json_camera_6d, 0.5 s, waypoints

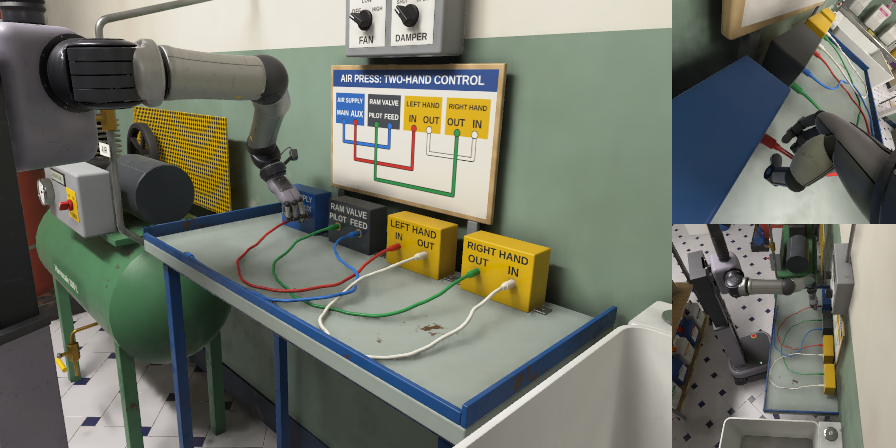R -101 -9 1286, 8 85 52, 57 40 -72, 11, tips 15 23 91, 15 55 92, 5 37 63, -8 34 55. Base. Camera 386, 1 -96 -27
{"arm": {"position": [-0.101, -0.009, 1.286], "rotation": [0.820, -0.353, 0.450, 0.567, 0.395, -0.723], "gripper": 0.011, "thumb": [0.015, 0.023, 0.091], "index": [0.015, 0.055, 0.092], "middle": [0.005, 0.037, 0.063], "ring": [-0.008, 0.034, 0.055]}, "base": [0.000, 0.000, 0.000]}

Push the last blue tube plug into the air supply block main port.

{"arm": {"position": [-0.124, -0.040, 1.254], "rotation": [0.752, -0.540, 0.379, 0.605, 0.336, -0.722], "gripper": 0.010, "thumb": [0.015, 0.023, 0.091], "index": [0.015, 0.055, 0.092], "middle": [0.005, 0.037, 0.062], "ring": [-0.008, 0.034, 0.054]}, "base": [0.000, 0.000, 0.000]}
